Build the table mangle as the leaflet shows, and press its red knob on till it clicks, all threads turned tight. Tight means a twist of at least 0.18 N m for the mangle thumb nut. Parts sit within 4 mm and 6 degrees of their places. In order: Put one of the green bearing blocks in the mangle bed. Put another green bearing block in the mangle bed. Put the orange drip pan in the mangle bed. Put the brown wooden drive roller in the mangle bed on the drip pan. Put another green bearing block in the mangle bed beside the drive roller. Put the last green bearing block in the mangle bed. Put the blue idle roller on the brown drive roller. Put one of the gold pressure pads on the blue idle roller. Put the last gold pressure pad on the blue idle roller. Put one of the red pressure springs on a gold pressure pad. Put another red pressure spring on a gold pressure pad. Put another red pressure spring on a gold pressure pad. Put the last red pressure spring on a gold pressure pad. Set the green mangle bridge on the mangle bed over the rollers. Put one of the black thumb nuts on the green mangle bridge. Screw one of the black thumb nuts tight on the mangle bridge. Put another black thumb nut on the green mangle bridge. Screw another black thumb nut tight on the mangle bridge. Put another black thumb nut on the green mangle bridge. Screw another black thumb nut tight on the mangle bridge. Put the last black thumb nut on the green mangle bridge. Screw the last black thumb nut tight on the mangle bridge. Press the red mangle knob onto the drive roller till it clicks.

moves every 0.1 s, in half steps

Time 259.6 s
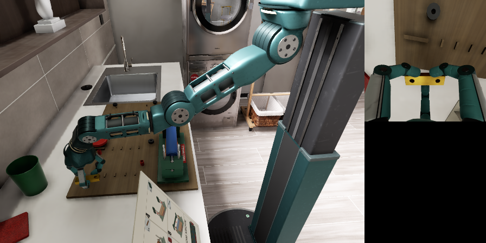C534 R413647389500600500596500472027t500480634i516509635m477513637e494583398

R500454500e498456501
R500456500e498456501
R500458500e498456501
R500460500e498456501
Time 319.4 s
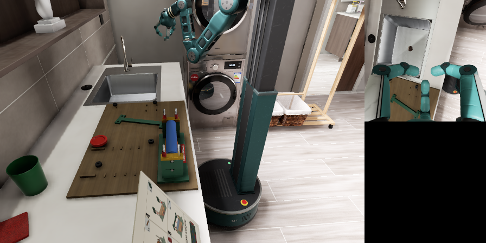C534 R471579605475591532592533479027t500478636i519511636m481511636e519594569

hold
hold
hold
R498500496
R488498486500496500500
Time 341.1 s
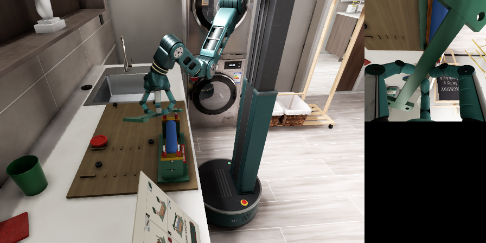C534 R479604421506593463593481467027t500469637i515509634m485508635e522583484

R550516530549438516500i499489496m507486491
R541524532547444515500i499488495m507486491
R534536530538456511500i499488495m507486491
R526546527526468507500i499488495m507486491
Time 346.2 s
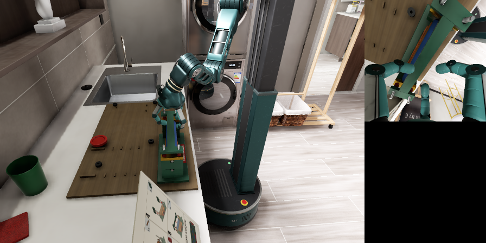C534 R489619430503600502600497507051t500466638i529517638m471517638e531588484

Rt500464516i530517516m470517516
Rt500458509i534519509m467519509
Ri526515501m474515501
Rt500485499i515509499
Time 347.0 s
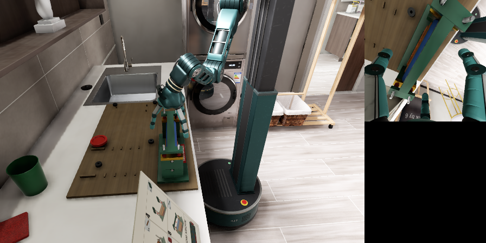C534 R489619430503600502600497507148t500416653i573542653m428542652e531588484

R491476495498500503500t500512500i493496500m508496500
R488470493498500503500t500511499i490494499m510494500
R488470493498500503500t500508499i491495499m510494500
R487462490497500505500t500505500i491495500m510494500
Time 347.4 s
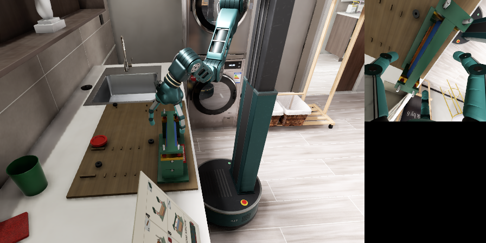C534 R487614429501600501600499507126t500429653i562536652m439535653e530586482

R484448488495500509500t500504500i489494500m510494500
R478428487496500511500t500505500i489494500m510494500
R471408487494502513500t500506500i490494500m510494500
R465390488491502515500t500508500i490494500m510494500
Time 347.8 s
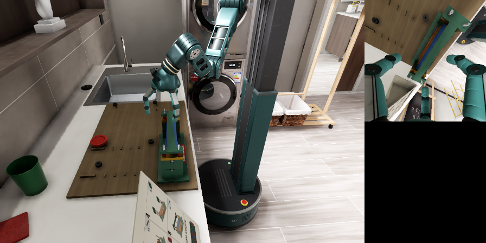C534 R482599426493600497600507506102t500436653i550529652m451528653e528580478

R459380494490504517500t500508500i489494500m510494500
R458374503490506517500t500509500i490494500m510494500
R459374510489506519500t500509500i490494500m510494500
R454378521489508519500t500509500i490494500m511494500
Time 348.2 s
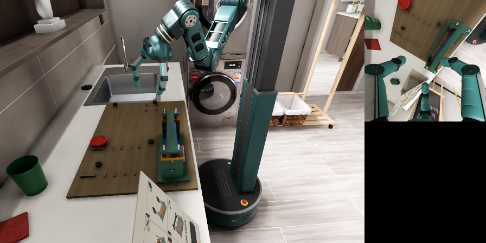C534 R473572426480597489598520502076t500447653i538522653m463521653e522569472

R450384533489510519500t500510500i490494500m511494500
R435406550489514519500t500512500i489494500m510494500
R422442560489516519500t500512500i496497500m505497500
R415508556494512513500t500513500i495497500m503498500
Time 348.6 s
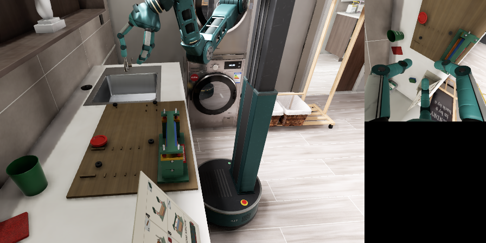C534 R459553435465592484594533490049t500461653i526515653m475515653e514561472

R422570544502508504500t500503499i498499499m502499499
R442610530507506497500t500507498i488493496m511494496
R462626517507502492500t500503500i499499500m501500500
R479632511507500488500t500503501
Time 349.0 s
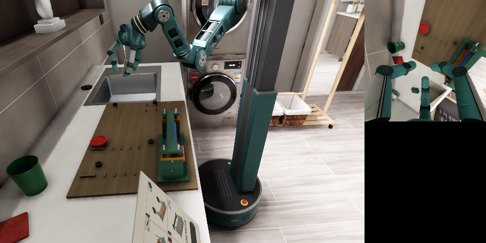C534 R446572442466593488594533487033t500470652i519511651m481511651e511572482

R491632511507500485500t500500501i502501501m498501501
R501632514507500485500t500510497i489493495m512493495
R507632516507500485500t500502500i502501501m498501501
R517632515505500484500
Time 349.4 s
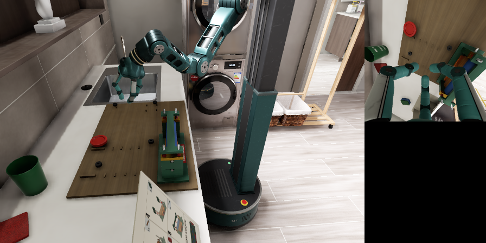C534 R445601445477597493597523489025t500476651i517510650m484510650e514582489

R523628516505500484500m493504502
R530624520506500483500
R534618521504500481500
R534604521504500486500
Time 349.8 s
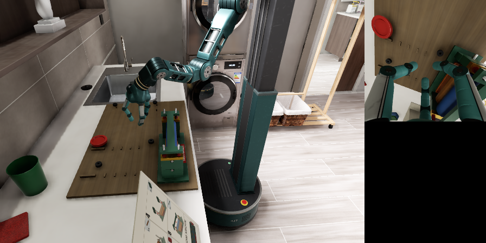C534 R452628449489599497599510489038t500472653i524514653m477513652e519590496

R531586519503500488500
R522556513502500492500
R514532508501500494500
R510520503
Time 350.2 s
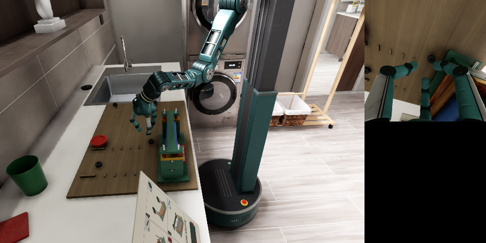C534 R457641452496600499599504489038t500472653i524514653m477513652e522593499

R507518504502500497500
R509518505502500497500
R509518505
R510520506499500497500
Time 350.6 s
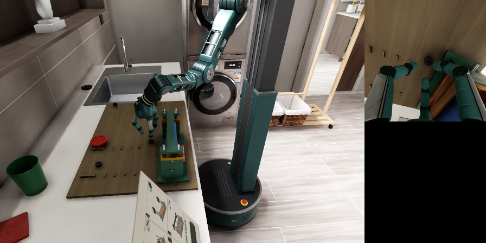C534 R459645453498600500599502489038t500472653i524514653m477513652e522594500

R510518506500500496500
R504510505
hold
R500500500
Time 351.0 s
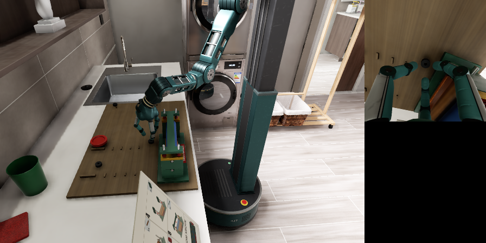C534 R460648454500600500599500489038t500472653i524514653m477513652e523594500

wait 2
R500500500
R500512500
R500534500502502501500
R500548500
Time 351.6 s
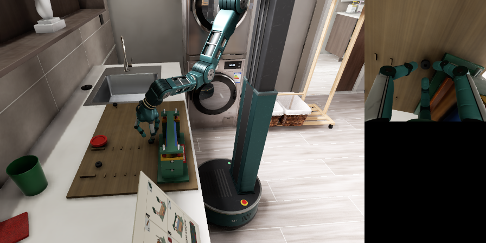C534 R460651454500600500599500489038t500472653i524514653m477513652e523594500

R500544500
R500530500
R500514500499500502500
hold
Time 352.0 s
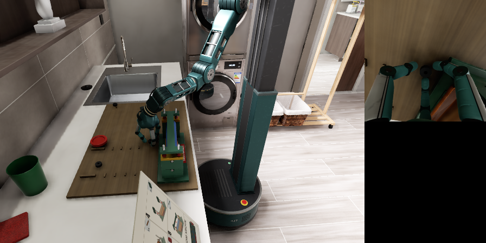C534 R460658454500600500599500489038t500472653i524514653m477513652e523594500

hold
hold
Rt500505500i495497500m504498501
hold
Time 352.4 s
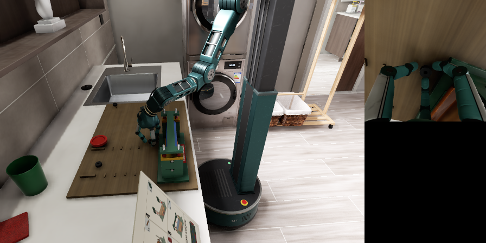C534 R460658454499600500599501489034t500475653i522513653m478513653e523594500

Rt500505500i495497500m504498500
Rt500505500i495497500m505497500
Rt500505500i495497500m505497500
Rt500505500i494497500m505497500
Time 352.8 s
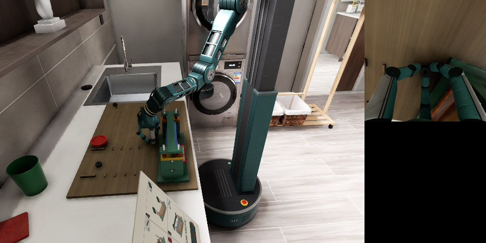C534 R460658454499600500599501489023t500480653i517510654m482510654e523594500

Rt500502499i496498498m504498498
Rt500507496i490494494m510494494
Rt500512494i484491490m516491491
Rt500513494i483490490m517490490
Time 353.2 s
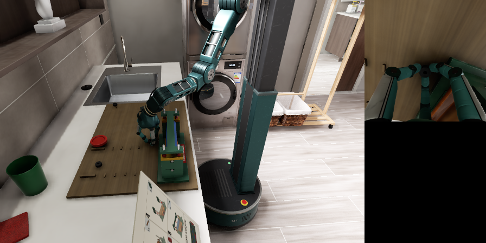C534 R460658454499600500599501489020t500481652i516509652m484509652e523594500

hold
hold
R502480501m516491491
R500456500
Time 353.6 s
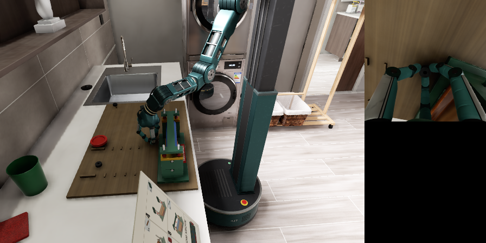C534 R460655454499600500599501488020t500481652i516509652m484509652e523594500

R500434500
R498418496
R486408473499494497500
R482406449499486497500
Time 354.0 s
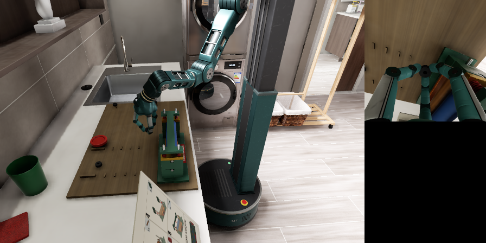C534 R458637451500600499600500492020t500481652i516509652m484509652e521592498

R508398451499476497500
R545394469499466497500
R578400498501458498500
R596412527501456498500
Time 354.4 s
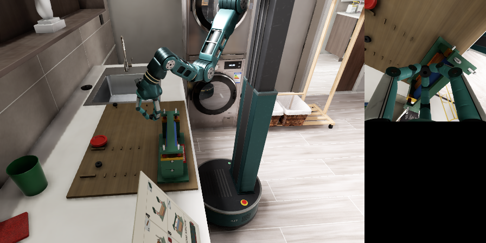C534 R469616446501600500598499518020t500481652i516509652m484509652e522590494

R598434550500462500500
R589454561500468500500
R571472560500476500500
R553486551501486498500
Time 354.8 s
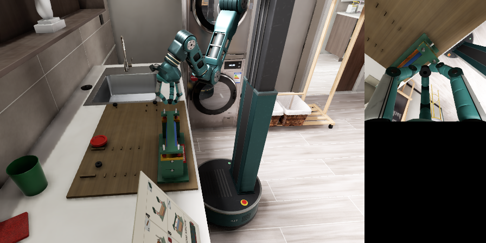C534 R486607458499600499593501538020t500481652i516509652m484509652e529597500

R535502535501494498500
R520510521
R508508510
hold
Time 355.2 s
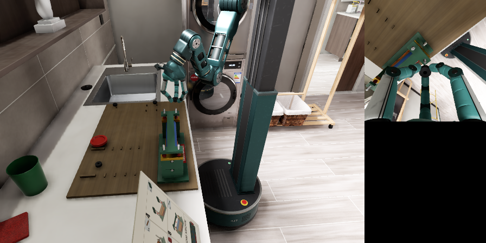C534 R490608462500600499592501539020t500481652i516509652m484509652e533600504

R498500499501500498500
R498500499
R500504500502500501500
R500518500502500504500
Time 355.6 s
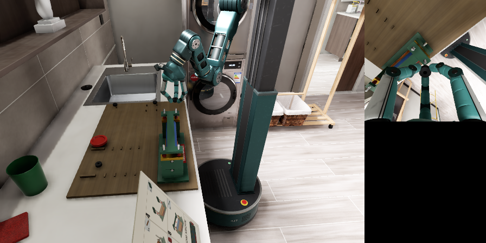C534 R490608462500600500592500540020t500481652i516509652m484509652e532600504

R501530498503500507500
R501534498
R503530499501500503500
R500522500
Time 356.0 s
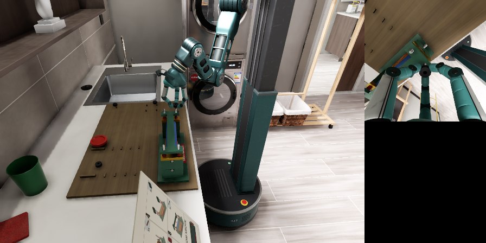C534 R490615461497600501592502540020t500481652i516509652m484509652e536602507

R500516500t500513494i484489491m515490492
R500512500i484489491m515490492
R500512500i484489491m515490492
R500518500i484489491m515490492
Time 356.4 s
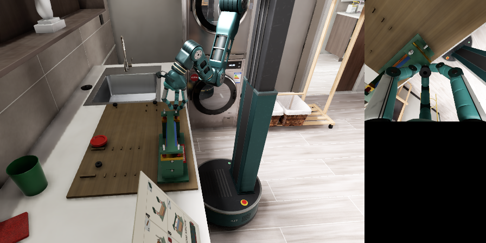C534 R490617461496600501592503540020t500482652i516509652m484509652e537603508

R502526501i484489491m515490492
R502528501i484489491m514491493
Rm515491492
hold
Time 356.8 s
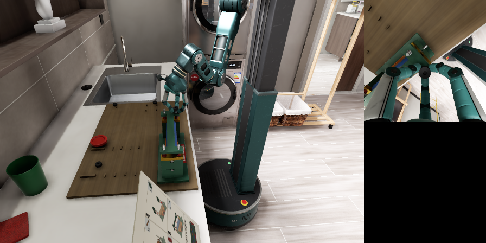C534 R491620461497600501592502540020t500481652i515509652m485509652e538604510

hold
R497488501
R498474499
R497460498
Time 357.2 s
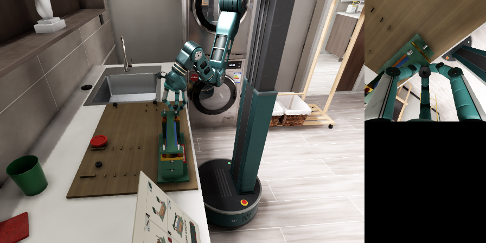C534 R490616461497600501592502540020t500480652i515509652m485509652e537603508

R498454499t500510496i489494495m511493495
R500458500
R502468501
R502480501m511493494
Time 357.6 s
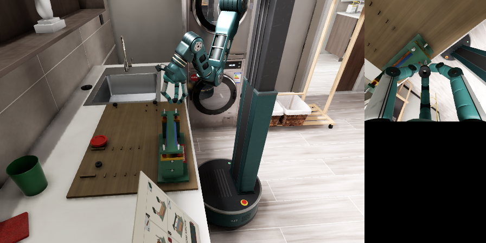C534 R490608461497600501592503540020t500480653i516509652m485509652e534600504

hold
hold
hold
R501502498507500511500
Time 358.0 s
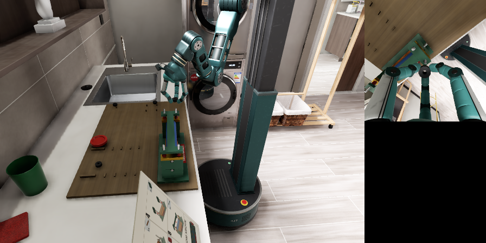C534 R490608461496600502592503540020t500480653i516509652m485509652e534600503

R504504498513500522500
R508506498514500523500
R505504499512500519500
R503502499507500511500
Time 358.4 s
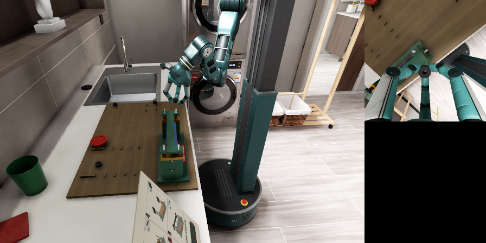C534 R491609461481598511591513540020t500480653i516509652m485509652e539601503

hold
hold
R500500500500500500500
R500500500
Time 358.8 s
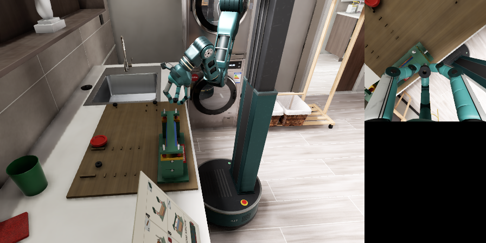C534 R491609461480597512591513540020t500480653i516509652m485509652e540602503

Rm511492494
Rm511492494
R499508502m511492494
R498524503m511492494
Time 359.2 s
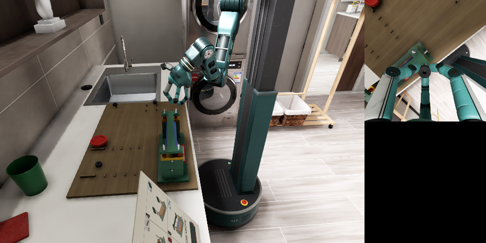C534 R491610461480597512590513540020t500480653i516509652m485509652e540602504

R497532505m511492494
R498532503m511492494
R499524502m511492494
R500516500m511492494
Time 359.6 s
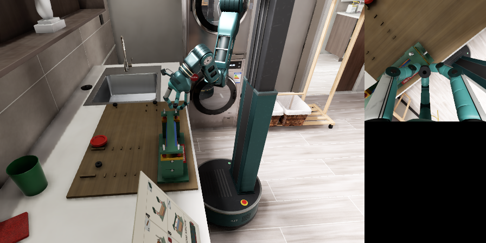C534 R490616462480597512590513540020t500480653i516509652m485509652e542604507

R500512500m511492494
R500512500m511492494
R500514500m510492494
R500520500i490493494m507493495
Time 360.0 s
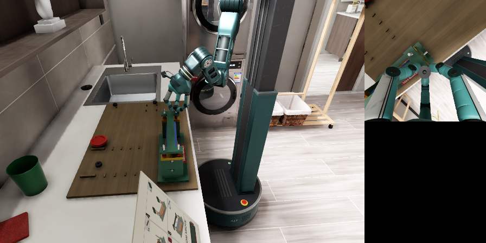C534 R491619462480597511590513540018t500480653i515509652m487507651e542604509

R500520500t500511495i489492494m507494496
Rt500512494i488492493m509492494
Rt500514494i487491493m510491494
Ri487490492m511491493
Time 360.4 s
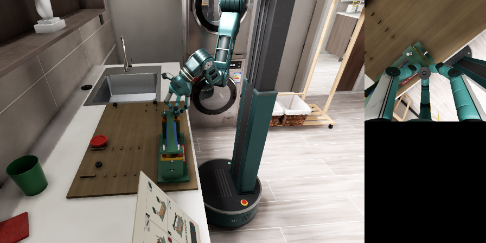C534 R491620462480597511590514540017t500481652i514508651m487507650e543605510

Rt500514494i487490493m511491494
R499498502500500500500i487490493m511491493
R499484502i487490493m511491493
R499468502i487490493m511491493
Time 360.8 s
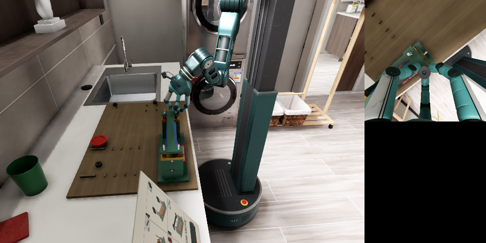C534 R491618462480597511590514540017t500480652i515508652m487507650e543605509

R501454503i487490492m511491493
R501456503i487489492m510491493
R502462501i487489492m510491493
R500474500i487489492m510490493
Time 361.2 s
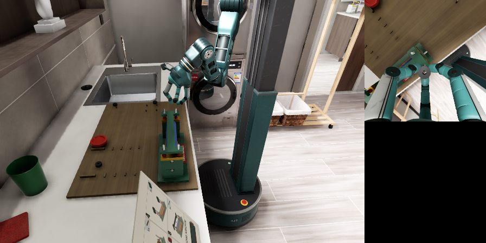C534 R491610462480597511590514540017t500480652i515508652m488507650e540602505

Ri487489492m510491493
R498498499i488489492m510490493
R500500500i488488492m510490494
Ri488488492m509490494
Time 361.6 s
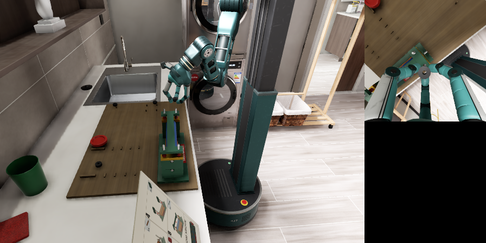C534 R491609462480597511590514540017t500480652i515508652m487507650e540602504

Ri488488493m509490494
Ri488488492m510490493
R501500498t500512494i491490494m507492495
Ri491490494m507492495
Rt500513494i491489494m507492495
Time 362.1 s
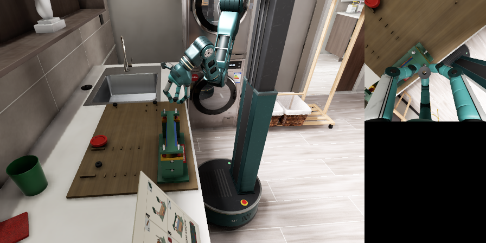C534 R491609462480597511590514540017t500480652i515508652m487507650e540602504

Ri491489494m507492495
Rt500514494i491489494m507492495
R500500500502500501500i491489494m507492496
R501504498510500511500t500511495i494491496m504493497
R502506497516500519500i494491496m504493497
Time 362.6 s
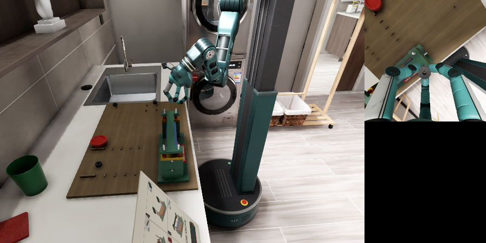C534 R491609462475596516590516541018t500480652i515509652m487508651e541602503

R504508498518500520500t500512495i494491496m504493497
R503506499516500517500i493490496m504493497
R500502500510500511500i493490496m504493497
Ri493490496m504493497
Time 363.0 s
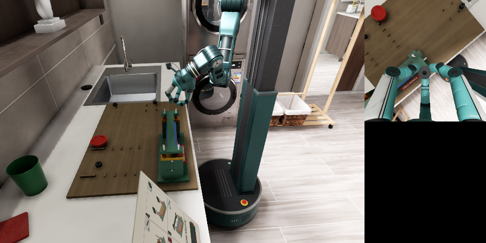C534 R491610462466591525588522543018t500481652i515509652m487508651e544603503

Rt500512494i493490495m504493497
Ri493490495m504493497
R500504500i493490495m504493497
R501518498t500512495i493490495m504493497
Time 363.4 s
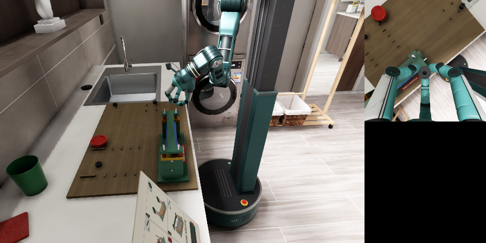C534 R491611462466591524588522543018t500481652i515509652m487508651e545603504

R501530498i493490495m504493497
R501534498i493490495m504493497
R501530498i493490495m504493497
R500522500500500500500i493490495m504493497
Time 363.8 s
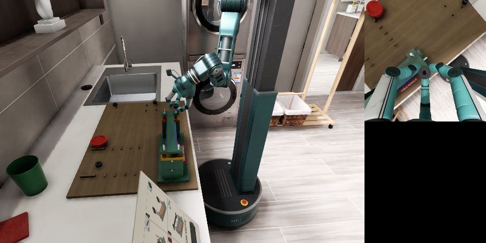C534 R491617461466591525588522543018t500481652i515509652m487508651e546604506

R500516500i493490495m504493497
R500510500i493490495m504493497
R500510500i493490495m504493497
R500516500i493490495m504493497
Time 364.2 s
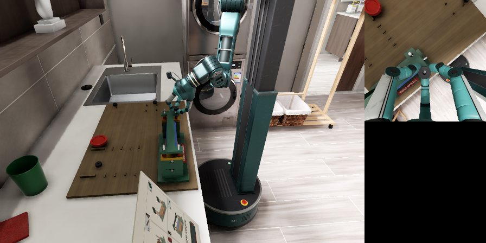C534 R491620461466591525588522543018t500481652i515509652m487508651e546605508

R500522500i493490495m504493497
Rt500513494i492490494m503493497
R499514502i490488493m503493498
Rt500515493i488487492m504492498
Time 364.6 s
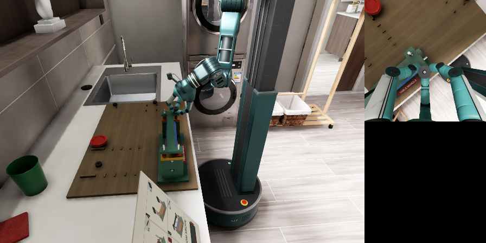C534 R491621461465591524588522543017t500480652i515509652m489507649e547605508

Ri488486492m505492498
R499510502i488486492m504492498
R501498503i488486492m504492498
R500482504i488486492m504492498
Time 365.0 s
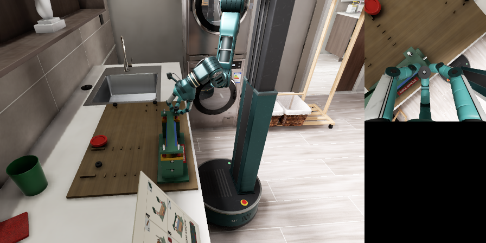C534 R491620462466591524588522543017t500480652i515508652m487507650e547605508

R501466503i489486492m505491497
R502454501t501511495i493491496m502493498
R502458501i493491496m502493498
R500466500t501513494i493491496m502493498
